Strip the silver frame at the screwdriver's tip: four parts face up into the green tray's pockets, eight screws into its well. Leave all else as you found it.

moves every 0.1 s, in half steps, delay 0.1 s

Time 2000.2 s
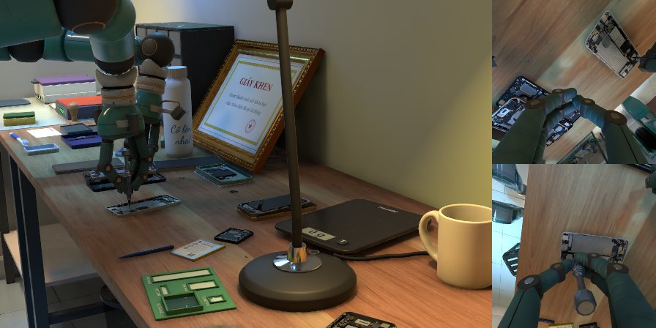C514 R441585548500600500568500573003t500491645i512509646m488513645e446501478 L442583586480595477467471410000t500506645i512496646m488497646e382523619

hold
hold
hold
hold
hold
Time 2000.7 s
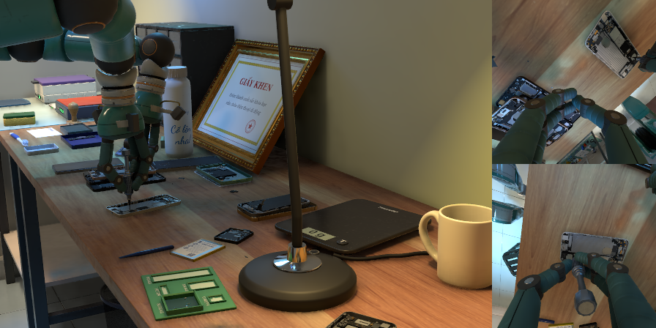C514 R441585548500600500568500573003t500491645i512509646m488513645e446501478 L442583586480595477467471410000t500506645i512496646m488497646e382523619

hold
hold
R500498498
R500494498
R500494500t500518491i500492497m500479491
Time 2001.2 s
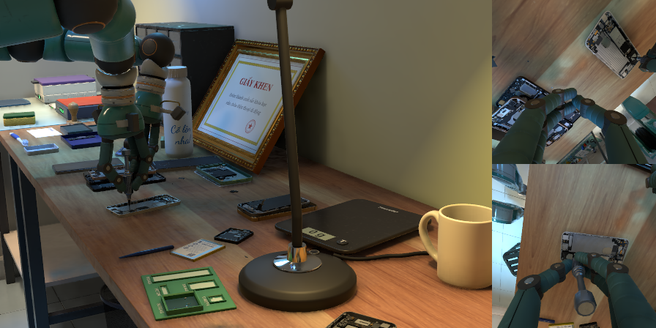C514 R441584548500600500568500573003t500491645i512509646m488513645e446501478 L443583586480595477467471410000t500506645i512496646m488497646e382523619

Rt500514493i500495498m500482492
hold
R498500498
R500502498
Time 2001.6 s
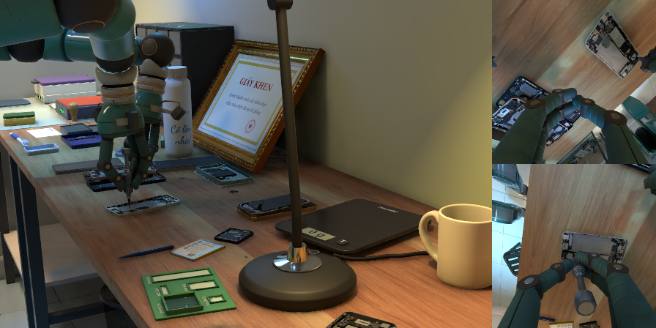C514 R441584548500600500568500573004t500490645i512509646m488513646e446500477 L443583586480595477467471410000t500506645i512496646m488497646e382523619

hold
R500504500
R500504500
R500506500
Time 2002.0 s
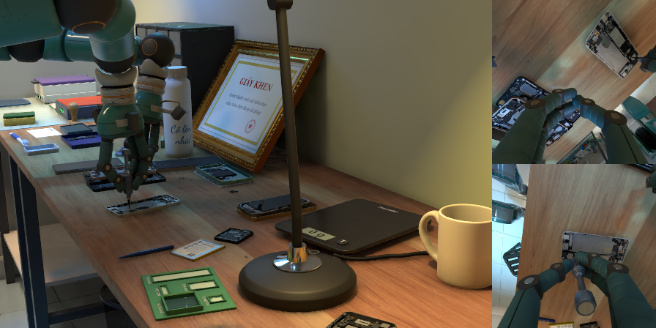C514 R441585548500600500568500573004t500490645i512509646m488513646e446501477 L443583586480595477467471410000t500506645i512496646m488497646e382523619

R500504500
Rt500515493i500494498
Rt500518491i500492496m500480490
Rt500520490i500490496m500478490
